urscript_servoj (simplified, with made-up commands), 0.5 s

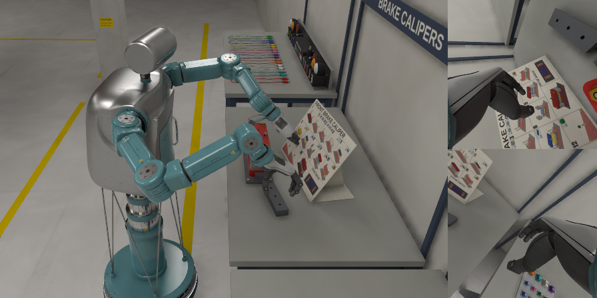R joints 93 62 -60 86 78 -79 11, 578 -393 318, 0 0 -100, 98 17 0, 59, tips 15 10 125, 24 84 125, 6 84 125. L joints 105 23 -105 89 50 -59 14, 643 109 208, 46 49 -74, -61 78 13, 18, tips 15 -23 125, 15 -71 126, 6 -43 74. Torso joints 298. Base. Camera 517 -1385 1074, -9 84 -53, 99 12 1
right: servoj([1.6177, 1.0812, -1.0510, 1.4956, 1.3643, -1.3739, 0.1962])
right: rq_move(98)
right: set_thumb([0.015, 0.010, 0.125])
right: set_index([0.024, 0.084, 0.125])
right: set_middle([0.006, 0.084, 0.125])
left: servoj([1.8359, 0.4085, -1.8259, 1.5575, 0.8658, -1.0315, 0.2392])
left: rq_move(206)
left: set_thumb([0.015, -0.023, 0.125])
left: set_index([0.015, -0.071, 0.126])
left: set_middle([0.006, -0.043, 0.074])
set_torso([0.298])
set_base([0.000, 0.000, 0.0000])

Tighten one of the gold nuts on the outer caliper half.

right: servoj([1.6183, 1.0786, -1.0519, 1.4937, 1.3626, -1.3746, 0.1963])
right: rq_move(99)
right: set_middle([0.007, 0.084, 0.125])
left: servoj([1.8349, 0.4092, -1.8259, 1.5559, 0.8658, -1.0286, 0.2378])
left: rq_move(205)
left: set_index([0.015, -0.070, 0.126])
left: set_middle([0.006, -0.043, 0.075])
set_base([-0.068, 0.127, -0.1618])
